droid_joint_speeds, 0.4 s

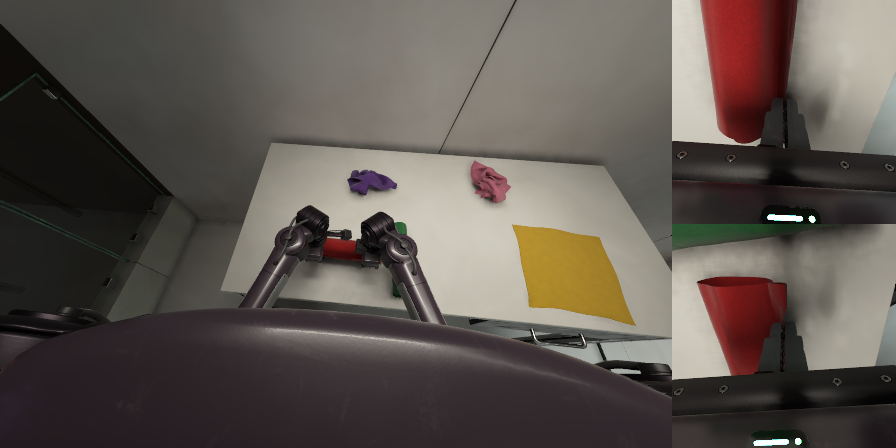R joints -3 0 -20 96 -20 -93 -49, 400 -70 936, 0 1 -100, -100 2 0, 2. L joints -4 1 -19 98 -12 -94 -60, 404 89 937, 0 0 -100, -100 3 0, 2. Torso joints 945. Base. Head 5 60. Camera 121 6 1639, 50 4 -87, 9 -100 0

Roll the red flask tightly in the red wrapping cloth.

[-0.10, 0.06, -0.05, 0.08, 0.01, 0.05, 0.05, 0.79, -0.11, 0.06, -0.04, 0.08, 0.01, 0.04, 0.04, 0.78, 0.000, 0.000, 0.000, 0.000, 0.00, 0.00]
